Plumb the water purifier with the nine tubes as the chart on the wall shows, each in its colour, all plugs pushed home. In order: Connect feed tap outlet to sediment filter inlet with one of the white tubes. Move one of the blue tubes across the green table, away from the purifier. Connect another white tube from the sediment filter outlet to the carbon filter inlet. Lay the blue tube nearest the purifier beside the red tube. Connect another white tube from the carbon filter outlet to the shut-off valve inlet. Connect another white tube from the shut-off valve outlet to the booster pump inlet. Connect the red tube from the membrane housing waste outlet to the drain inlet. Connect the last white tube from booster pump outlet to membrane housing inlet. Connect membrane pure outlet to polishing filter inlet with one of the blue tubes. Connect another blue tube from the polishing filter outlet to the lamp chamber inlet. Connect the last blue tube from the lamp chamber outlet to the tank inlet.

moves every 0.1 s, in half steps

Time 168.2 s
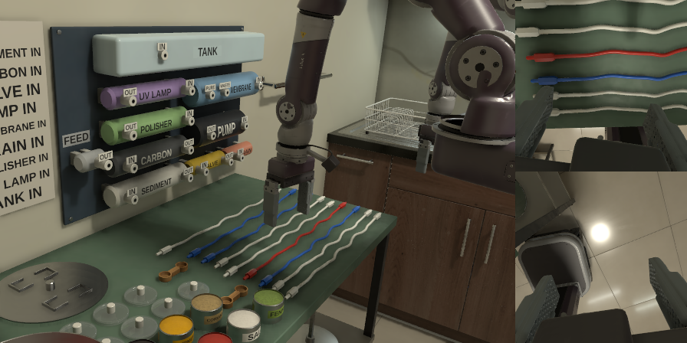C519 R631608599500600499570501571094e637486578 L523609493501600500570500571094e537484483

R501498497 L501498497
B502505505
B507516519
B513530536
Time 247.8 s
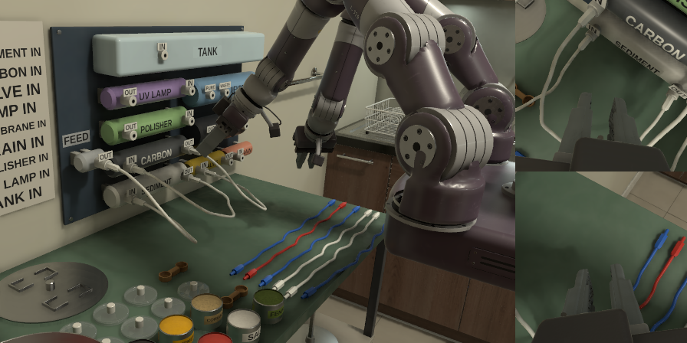C519 R537601562490580559599501516021e565489520 L476583512438578503503499600021e538489470

R549520471497528499500 L553522398498458494500
R546522472496528499500 L547530400498458494500
R541524472496528499500 L544536402500458494500
R538524469496528499500 L542542404500458494500
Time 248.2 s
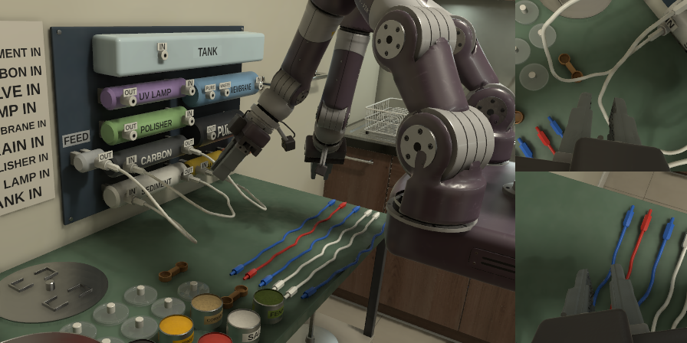C519 R546606556502582558600500495021e562492518 L485589492442580485474499597021e541486467

R538522467496530501500 L540548405500458494500
R534522464496530501500 L539554407500458494500
R531524460496528499500 L540558409502460493500
R528524457496526499500e491512490 L540558411503460495500e473522513
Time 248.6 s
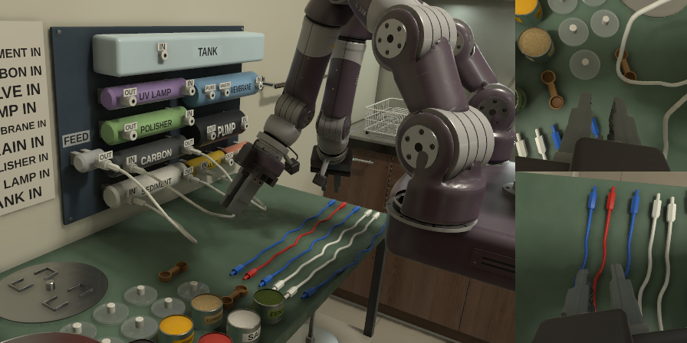C519 R553611548514583553597500474021e559495514 L493601473452582470447499585021e538489467

R527522455496528501500e481516481 L543560412503460495500e482512510
R527522455496528501500e486508490 L546560415503460495500e468534511
R527524455496528501500e482518483 L546560416503460495500e481520506
R526524456497528503500e491510490 L545558418503460495500e464542505
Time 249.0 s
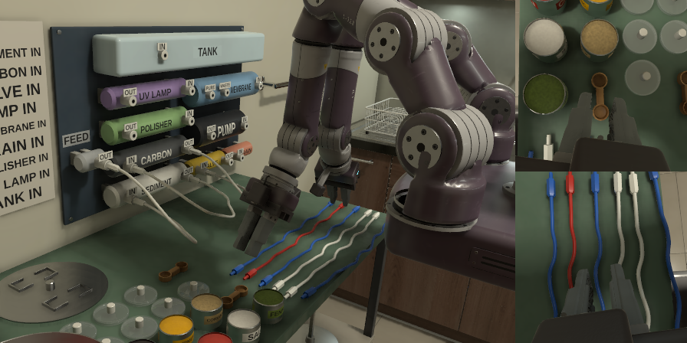C519 R558616539524585547589500455021e555499510 L502613455464584460425500566021e532495469

R527522460496528501500e485516486 L543554425503462497500e478524503
R517512475498518501500e492510494 L529534453501476497500e475528500
Re496504499
R502500499
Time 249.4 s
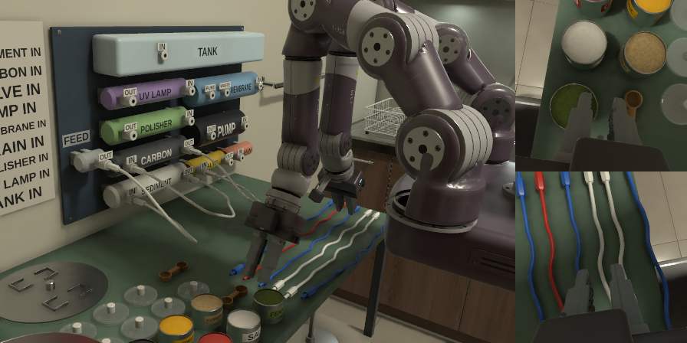C519 R560618534528586544584500446021e553501508 L507619446472585456416500554021e527501469

R502500499498500501500
L502498499
R502498499
B500499500
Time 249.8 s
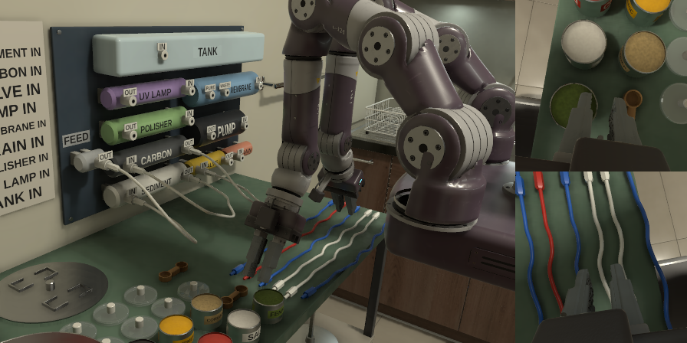C519 R560619534528586543584500446021e553501508 L507619447472585456416500554021e527501469

B500491500
B500476500
B500461500
B500451500
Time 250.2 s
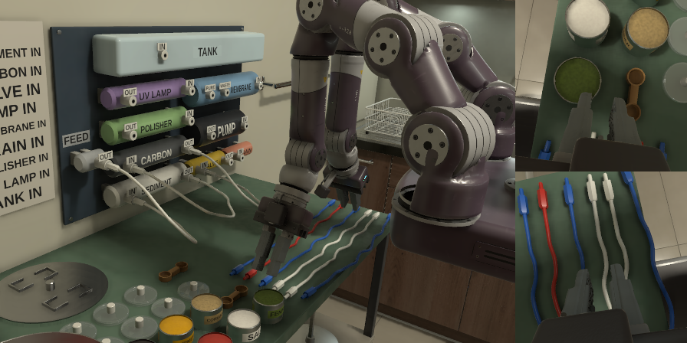C519 R566618544528586543584500446021e558501516 L513619456472585456416500554021e532501477

B500448500
B500451500
B500461500
B500477500
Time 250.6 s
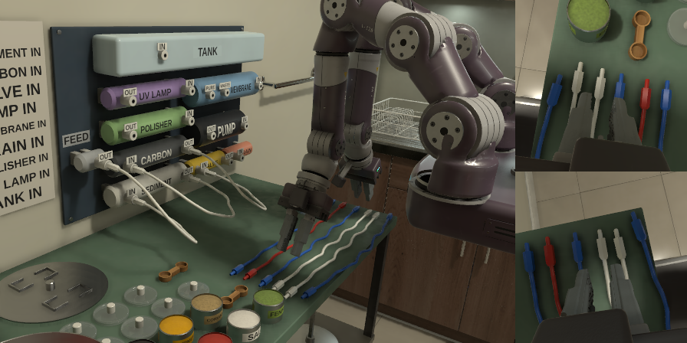C519 R577619561528586542584500446021e569501533 L523619474471585455416500554021e542501494

hold
hold
hold
R503498501
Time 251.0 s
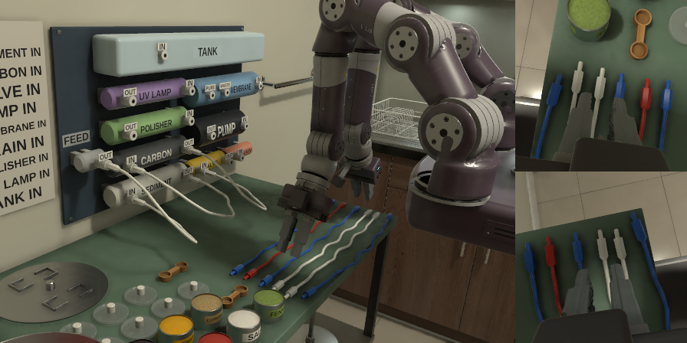C519 R576618560528586543584500446021e570501534 L523619472472585456416500554021e543501496

hold
hold
hold
hold
